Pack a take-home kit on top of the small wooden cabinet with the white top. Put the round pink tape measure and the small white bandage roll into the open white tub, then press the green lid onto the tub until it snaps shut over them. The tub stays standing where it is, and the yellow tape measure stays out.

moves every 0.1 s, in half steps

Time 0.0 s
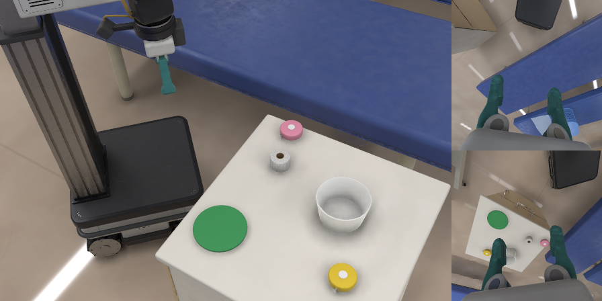C549 R468656432500600500478500598072e438552483 L498642564500600500478500598072e432553585

R499498502 L499498502
R499502502 L499502502
R497510503e500512500 L497510503e500512500
R496522502e499524502 L496522502e497524500
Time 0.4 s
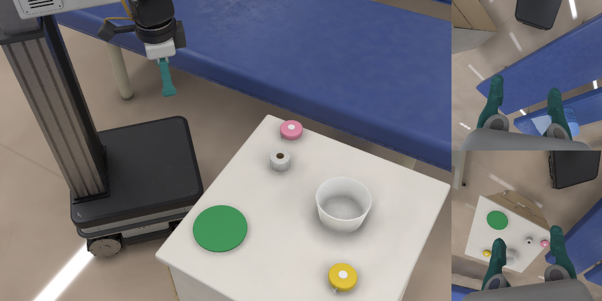C549 R468659432500600500478500598072e439553483 L498644564500600500478500598072e432554585

R497532500e499536502 L496534502e499536502
R499542502e501542498 L499542502e501542498
R499552502e502546494 L499552502e504546498
R499548502e502544494 L499550502e504544498
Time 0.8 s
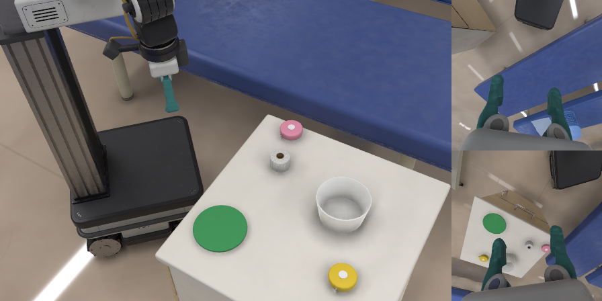C549 R468669432500600500478500598072e439562482 L498654564500600500478500598072e432562585

R499542502e501542498 L497544503e501542498
R496540502e500542500 L496540502e500542500
R496540502e500542500 L497540500e500542500
R499536502e499540502 L499536502e500540500
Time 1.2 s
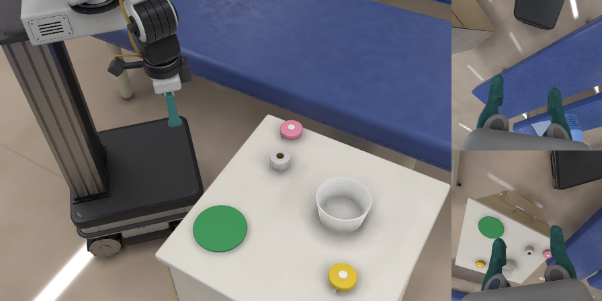C549 R468678432500600500478500598072e439571482 L498663564500600500478500598072e433571585

R499538502e500540500 L499538502e500540500
R497536500e499540502 L499536502e499540502
R497540500e500542500 L496540502e500542500
R499540502e500542500 L497542503e500542500
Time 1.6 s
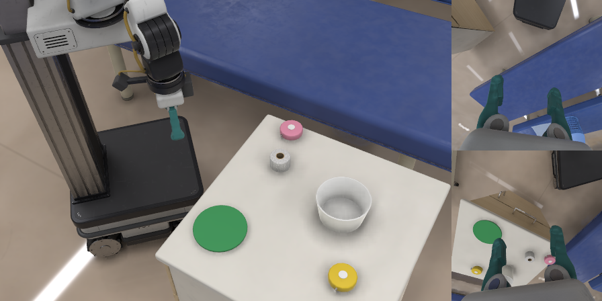C549 R468687432500600500478500598072e439580482 L498672564500600500478500598072e433580585

R499538502e500542500 L499540502e500542500
R499538502e499542502 L499538502e500542500
R499540502e500542500 L497540500e498542499
R497540503e500542500 L496540502e500542500
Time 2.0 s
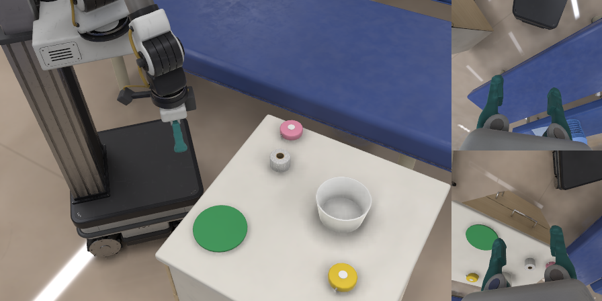C549 R468696432500600500478500598072e439589482 L498681564500600500478500598072e433589585

R496536502e499540502 L497538503e500540500
R497528500e498538506 L499530502e497538500
R499518502e498530506 L499520502e494530500
R499508502
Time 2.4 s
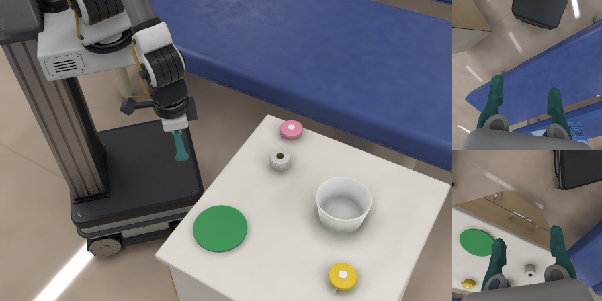C549 R468701432500600500478500598072e438597483 L498687564500600500478500598072e432597585

R499500502
hold
hold
hold
R513502509500506500500
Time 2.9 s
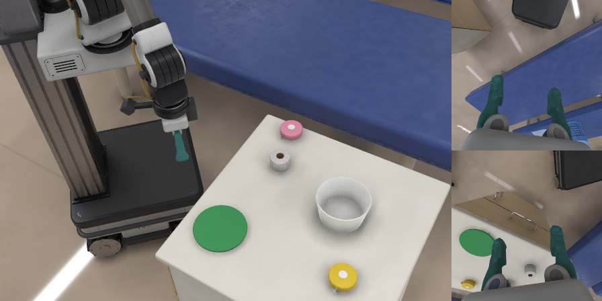C549 R468701432500600500478500598072e438597483 L498687564500600500478500598072e432598585

R533504517500512497500
R559508527500518497500
R579512533500526497500
R591514538498530496500
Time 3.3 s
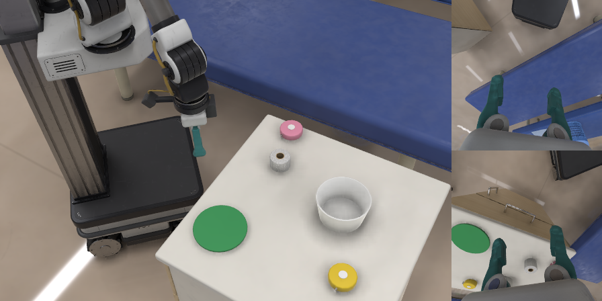C549 R480703437501600500492500600072e443598483 L498687564500600500478500598072e432598585

R596514542498530496500
R594512541500530494500
R594512541500532494500
R594512541500532494500
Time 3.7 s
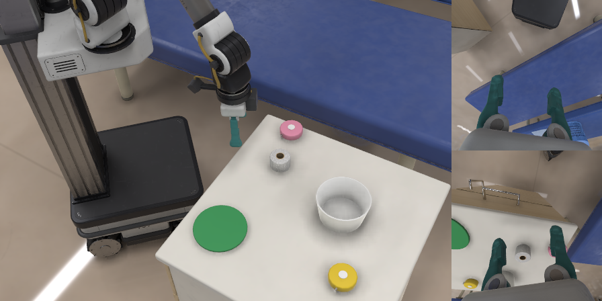C549 R501707446503600499515501599072e454603484 L498687564500600500478500598072e432598585

R594514541498530496500
R594514541498530496500
R587512537500528494500
R566508530500522494500
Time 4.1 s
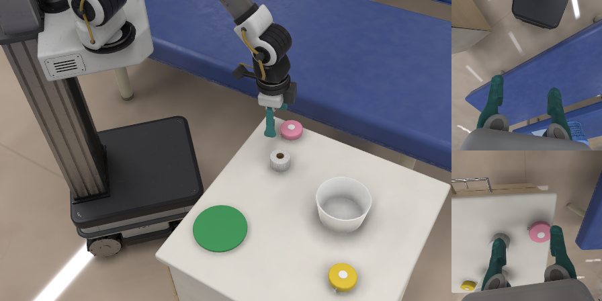C549 R521710454505600497537501593072e465609487 L498687564500600500478500598072e432598585

R546504521500514497500
R522500511500508497500
hold
hold
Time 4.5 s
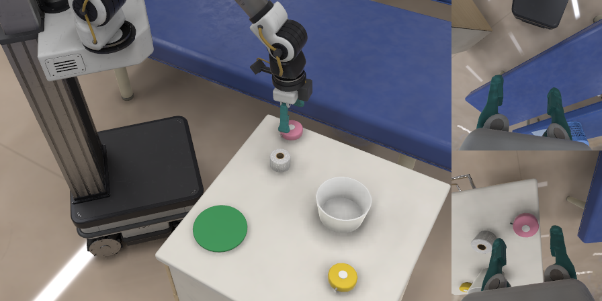C549 R527711457506600497543500590072e468612488 L498687564500600500478500598072e432597585

hold
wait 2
R497496500
hold
hold
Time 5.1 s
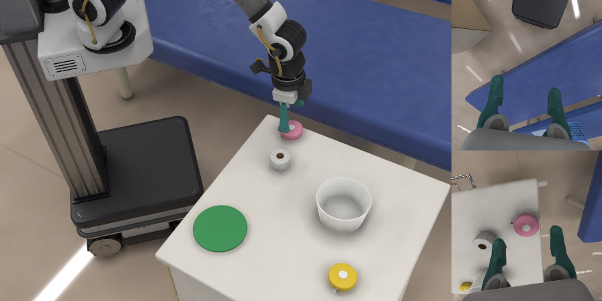C549 R527711457507600497543500590072e468611488 L498687564500600500478500598072e432598585

hold
R497506500
R497518500
R497528500
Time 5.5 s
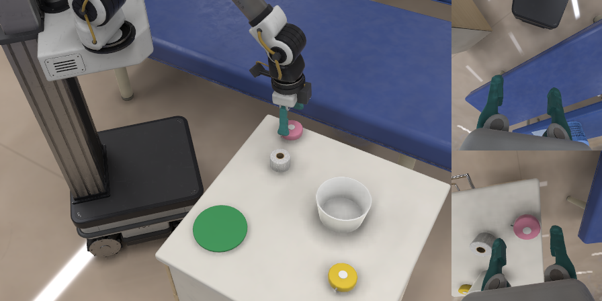C549 R527714456506600497543500590072e469612488 L498687564500600500478500598072e432598585

R497532500
R497530500
R497522500
R497510500
